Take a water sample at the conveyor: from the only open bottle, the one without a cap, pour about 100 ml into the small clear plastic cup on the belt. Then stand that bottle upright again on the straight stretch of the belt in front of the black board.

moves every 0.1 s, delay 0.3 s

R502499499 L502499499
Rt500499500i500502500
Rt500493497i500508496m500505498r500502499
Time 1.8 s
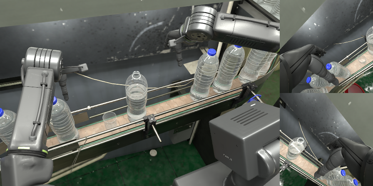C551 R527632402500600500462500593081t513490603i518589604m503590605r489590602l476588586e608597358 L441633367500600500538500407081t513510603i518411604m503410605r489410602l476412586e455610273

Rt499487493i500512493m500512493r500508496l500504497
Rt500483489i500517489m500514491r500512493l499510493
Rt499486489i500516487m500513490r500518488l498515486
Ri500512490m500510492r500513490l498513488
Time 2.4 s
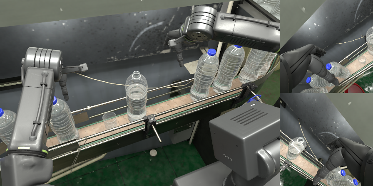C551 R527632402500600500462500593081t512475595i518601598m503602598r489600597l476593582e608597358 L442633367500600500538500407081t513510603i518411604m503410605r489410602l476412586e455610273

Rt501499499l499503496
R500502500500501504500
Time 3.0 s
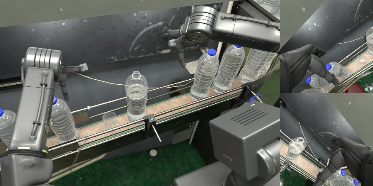C551 R526632402498600500463499593081t512469589i518610590m503611591r489611588l474603572e609597358 L441633367500600500538500407081t513510603i518411604m503410605r489410602l476412586e455610273

R493515501498505522500e520516520
R493515500497505522500e519517519
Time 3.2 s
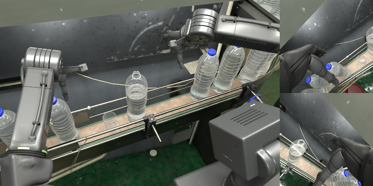C551 R525634402489599498465498594081t512469589i518610590m503611591r489611588l474604572e612599361 L441633366500600500538500407081t513510603i518411604m503410605r489410602l476412586e455610273

R492515500497506522500e516515516
R492515500497506522500e513511511
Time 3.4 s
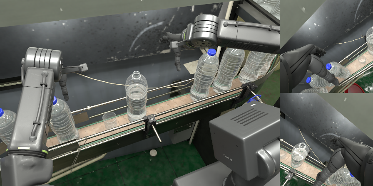C551 R523637403476597498469494595081t512469589i518610590m503611591r489611588l474604572e616602364 L442633367500600500538500407081t513510603i518411604m503410605r489410602l476412586e455610273

R492516500497506522500e511510510
R492516500497505522500e510514513
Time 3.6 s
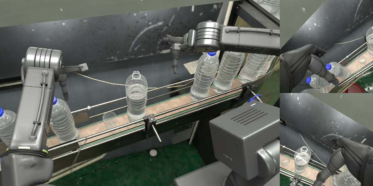C551 R521640403464593497473492596081t512469589i518610590m503611591r489611588l474604571e619605367 L442633367500600500538500407081t513510603i518411604m503410605r489410602l476412586e455610273

R491517500497505522500e507516515
R491517500498506522500e504516515
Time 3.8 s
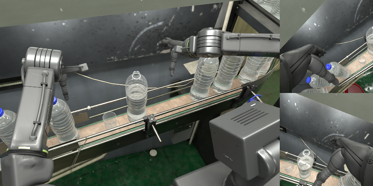C551 R519642403451587497478491597081t512469589i518610590m503611591r489611588l474604571e621606369 L442633367500600500538500407081t513510603i518411604m503410605r489410602l476412586e455610273

R491517500497506522500e502516517
R491517500497506522500e500520520
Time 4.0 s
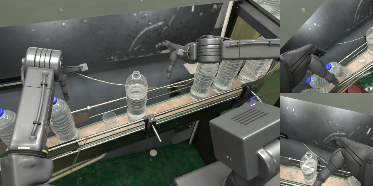C551 R517645403440580498482490598081t512469589i518610590m503611591r489611588l474604571e623609371 L442633367500600500538500407081t513510603i518411604m503410605r489410602l476412586e455610273

R491516499497505522500e499529526
R491517499498505523500e497539532
